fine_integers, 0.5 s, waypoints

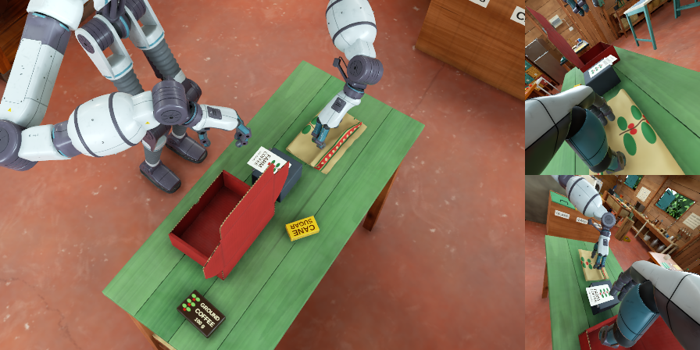R 578 -262 250, 1 0 -100, 71 70 1, 66, tips 21 15 153, 30 101 155, 6 101 155. L 743 66 30, -1 -1 -100, 8 100 -1, 67, tips 21 -14 153, 30 -101 155, 6 -102 155. Base. Camera 1159 -896 1565, -28 40 -87, 81 58 0
57849,-26215,25011,12084,28935,69,6598,2139,1489,15321,3021,10107,15491,558,10147,15477,74268,6591,3025,-1248,-31337,148,6705,2129,-1415,15303,2988,-10130,15473,596,-10190,15484,0,0,0

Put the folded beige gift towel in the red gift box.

57855,-26218,25066,12084,28928,81,6595,2139,1457,15280,3023,10091,15490,556,10132,15473,74260,6593,1832,-1193,-31391,92,6422,2135,-1658,15304,2990,-9914,15472,603,-9906,15450,-6,-17,-3
